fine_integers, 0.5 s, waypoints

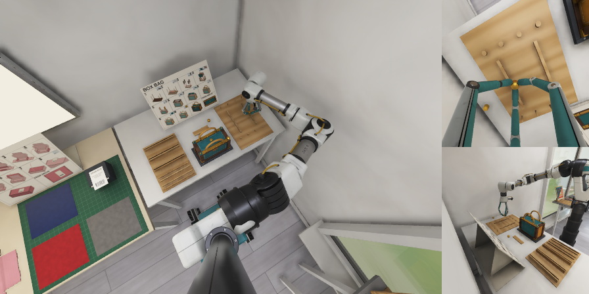R 494 -510 78, 1 0 -100, 83 56 0, 14, tips 0 -14 198, 11 6 198, -12 7 199. Base. Camera 31 -40 1118, 31 -18 -93, -50 -87 0
49444,-50992,7783,14769,27651,-27,1414,0,-1389,19801,1078,619,19817,-1233,682,19857,0,0,0

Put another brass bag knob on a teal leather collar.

48912,-41630,12030,8884,30125,107,0,0,-619,19534,-63,162,19416,-48,-48,19391,-9,-3,-1
